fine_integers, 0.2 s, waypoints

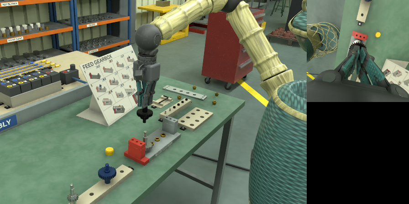R 600 47 1057, 0 0 -100, 94 -33 0, 5. Base. Camera 305 977 1527, 25 -87 -44, -95 -29 4
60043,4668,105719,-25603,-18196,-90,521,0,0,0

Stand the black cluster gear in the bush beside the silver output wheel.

59009,970,102898,-25618,-18198,14,0,-6,0,3
